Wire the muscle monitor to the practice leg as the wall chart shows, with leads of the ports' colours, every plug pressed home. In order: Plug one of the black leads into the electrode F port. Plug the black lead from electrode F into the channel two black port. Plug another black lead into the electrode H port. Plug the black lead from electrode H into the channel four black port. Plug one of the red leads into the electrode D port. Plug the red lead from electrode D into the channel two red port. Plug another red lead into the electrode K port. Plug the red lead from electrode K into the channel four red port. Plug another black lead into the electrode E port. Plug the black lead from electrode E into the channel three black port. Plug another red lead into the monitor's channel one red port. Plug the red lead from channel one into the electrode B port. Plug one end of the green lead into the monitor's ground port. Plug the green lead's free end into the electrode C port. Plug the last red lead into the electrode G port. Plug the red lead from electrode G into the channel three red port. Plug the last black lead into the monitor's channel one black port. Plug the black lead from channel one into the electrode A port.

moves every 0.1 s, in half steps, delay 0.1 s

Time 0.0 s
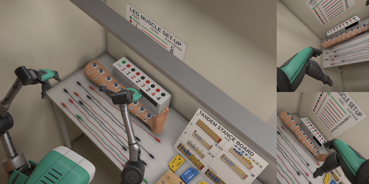C554 R504808455500600500544500590096t515488623i521606624m504606625r487607622l472604602e512818373 L412800468500600500455499410096t515512623i521394624m504394625r487393622l472396602e356821430

hold
Lm500502500
Li498500500m500519499r500511501l500502501
Li496500500m500544485r500542494l502524507
Li495500500m501554462r502563467l506554496
Lm502540457r503550448l507560468
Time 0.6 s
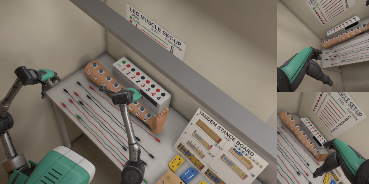C554 R504808455500600500544500590096t515488623i521606624m504606625r487607622l472604602e512818373 L412800468500600500455499410085t515512623i518395624m504429617r487424620l473412608e356821430

Li498500500m502517470l505537455
Lm501504488l501510465
Lm500501494l500500486
Lm500500495r500499495l500499494
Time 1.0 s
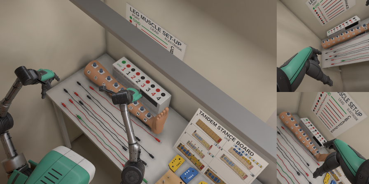C554 R504808455500600500544500590096t515488623i521606624m504606625r487607622l472604602e512818373 L412800468500600500455499410072t515512623i515395624m506456578r490461571l478462564e356821430

Rm500498500
Ri498500500m500481499r500489501l500498501 Lr500500498
Ri496500500m500456485r500458494l502476507 Lr500500499
Ri495500500m502445462r502437467l506446496
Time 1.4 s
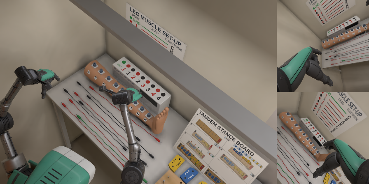C554 R504808455500600500544500590096t515488623i520606624m504593625r487599622l472602603e512818373 L412800468500600500455499410072t515512623i515394624m506456574r490460567l479461560e356821430

Rm502460457r503450448l507440468
Ri498500500m502484470l505463455
Rm501496488l501490465
Rm500499494l500500486
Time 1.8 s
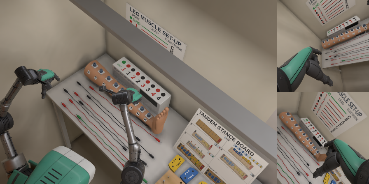C554 R505808455500600500544500590071t515488623i516605624m506544580r490539572l479538570e512818373 L412800468500600500455499410072t515512623i515394624m506456574r490460566l479461560e356821430

Ri500499500m500500495r500501495l500501494
R500484500t500506501i500494501 L500486500t500494502i500505502
R500460500t500511501i500489501 L500478500t500489502i500511502
R498458498t500512501i500486498 L500482498t500489501i500511501
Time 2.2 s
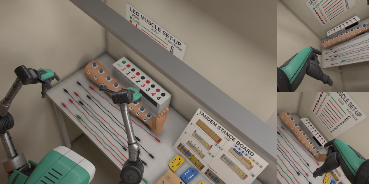C554 R505806455500600500544500590066t515491624i515601625m506544574r490540567l479539560e511817373 L413799469500600499455499410067t515509624i515398625m506456574r490460566l479461560e357820429

R498476498t500511499i500486492 Lt500490499i500512496
R500494500t500511493i500486484 Lt500492495i500510491
Rt500513485i500489486 Lt500490490i500512484
Rt500510484i501490491 Lt501488483i501511486
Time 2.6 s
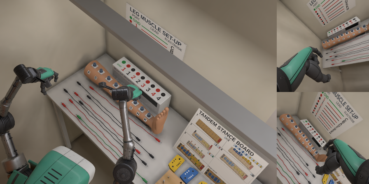C554 R504802455500600500544500590039t515508620i516580613m506544574r490540566l479539560e504814375 L412798468500600500455499410044t515495622i516415619m506456574r490460566l479461560e358819429

R500498498t501509489i502490497 L500496498t500490487i501510492
R498490496t501511495i501494499e498492498 L498490498t500489492i501510498e495490493
R496480496t501510498i500495500e497482494 L498482496502500498500t501490497i501505499e493482493
R496470496t501506500i500499500e493472491 L497472494t502489499i501505500e493476493
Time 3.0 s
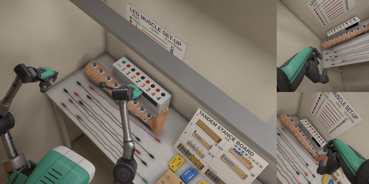C554 R505801455500600500544500590020t517522607i517570607m506544574r490540566l479539560e504814375 L413796469500600500455499410023t516480607i517429608m506456574r490460566l479461560e358818428

R496466496t500504498i501492497m500500498r500500498l500500498e493466491 L497466494t500498499i500502499e496470496
R498460496502500500500t500497500i500497500m500500501r500501500l501500500e491458489 L498462496t500497498i501509497m500500498r500500498l500500498e498462496
R500454498t500501500m500500501r500500501e485450488 L500456498t499503500i500503500m500500501r500499500l501500500e501456494
R500448498r500500501l500500501e473446491 L500450498t500498501m500500501r500500501e505452494
